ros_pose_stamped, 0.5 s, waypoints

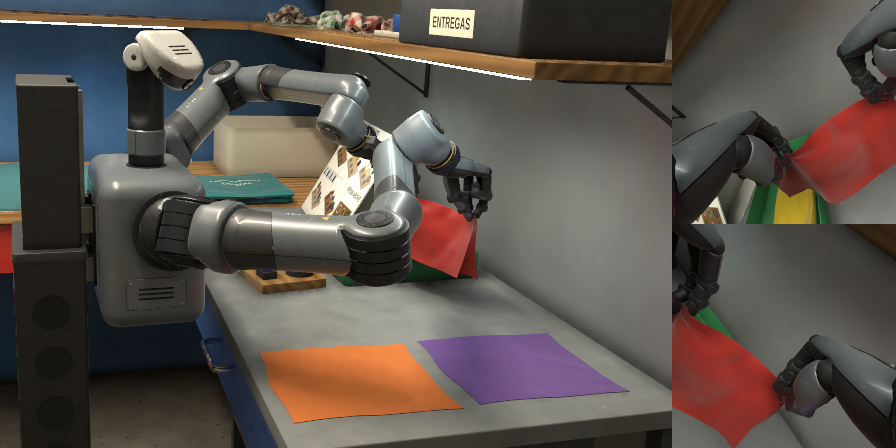R 646 -72 190, 29 3 -96, 89 35 29, 0, tips 14 40 121, 23 45 123, 6 53 120, -14 42 56. L 575 82 190, 27 0 -96, -92 -31 -26, 0, tips 17 -47 120, 25 -62 125, 6 -62 122, -14 -43 57. Base. Camera -149 -1466 549, 34 91 -24, 94 -34 5
right_pose: {position: {x: 0.6455, y: -0.0723, z: 0.1900}, orientation: {x: 0.564, y: 0.812, z: 0.098, w: 0.113}}
right_gripper: {position: 0.0000}
right_thumb: {thumb_x: 0.0138, thumb_y: 0.0399, thumb_z: 0.1206}
right_index: {index_x: 0.0233, index_y: 0.0449, index_z: 0.1230}
right_middle: {middle_x: 0.0056, middle_y: 0.0534, middle_z: 0.1201}
right_ring: {ring_x: -0.0135, ring_y: 0.0424, ring_z: 0.0564}
left_pose: {position: {x: 0.5749, y: 0.0823, z: 0.1903}, orientation: {x: -0.800, y: 0.584, z: -0.112, w: 0.082}}
left_gripper: {position: 0.0000}
left_thumb: {thumb_x: 0.0168, thumb_y: -0.0469, thumb_z: 0.1202}
left_index: {index_x: 0.0249, index_y: -0.0623, index_z: 0.1248}
left_middle: {middle_x: 0.0056, middle_y: -0.0622, middle_z: 0.1224}
left_ring: {ring_x: -0.0136, ring_y: -0.0431, ring_z: 0.0565}
base: {forward: 0.0000, left: 0.0000, turn_left: 0.000}

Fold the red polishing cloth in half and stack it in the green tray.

right_pose: {position: {x: 0.6610, y: -0.0217, z: 0.1919}, orientation: {x: 0.480, y: 0.859, z: 0.116, w: 0.132}}
right_thumb: {thumb_x: 0.0203, thumb_y: 0.0620, thumb_z: 0.1101}
right_index: {index_x: 0.0222, index_y: 0.0317, index_z: 0.1166}
right_middle: {middle_x: 0.0056, middle_y: 0.0503, middle_z: 0.1183}
right_ring: {ring_x: -0.0133, ring_y: 0.0418, ring_z: 0.0571}
left_pose: {position: {x: 0.5589, y: 0.1142, z: 0.1922}, orientation: {x: -0.846, y: 0.511, z: -0.126, w: 0.084}}
left_thumb: {thumb_x: 0.0204, thumb_y: -0.0679, thumb_z: 0.1091}
left_index: {index_x: 0.0239, index_y: -0.0457, index_z: 0.1182}
left_middle: {middle_x: 0.0056, middle_y: -0.0535, middle_z: 0.1184}
left_ring: {ring_x: -0.0135, ring_y: -0.0431, ring_z: 0.0564}
base: {forward: -0.0002, left: 0.0000, turn_left: 0.000}
